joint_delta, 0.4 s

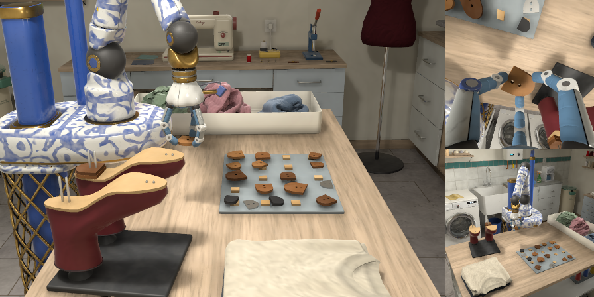R joints 27 13 -19 128 7 40 56, 307 -237 197, 1 0 -100, -29 -96 0, 46, tips 0 -31 146, 27 16 146, -27 16 146. Torso joints 591. Base. Camera 436 -1460 637, -3 93 -36, 100 3 -2

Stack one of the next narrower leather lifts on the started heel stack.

R530443409481471578677485t500512496i485491494m515491494 B500500500
